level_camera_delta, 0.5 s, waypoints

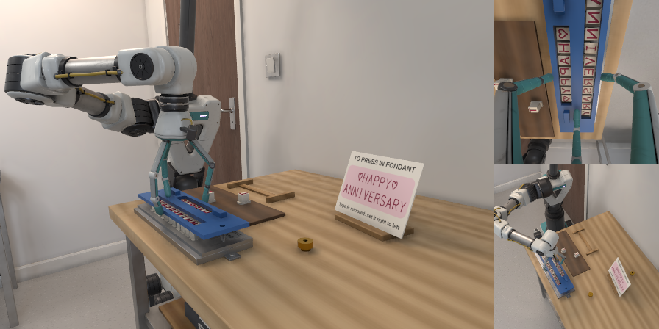R -166 216 745, -7 99 10, -99 -6 -8, 102, tips 0 -59 199, 52 30 199, -46 27 200. Camera 268, -1 19 98, 100 4 0

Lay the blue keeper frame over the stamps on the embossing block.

R502501500501501501485t500505500i495494500m500500500
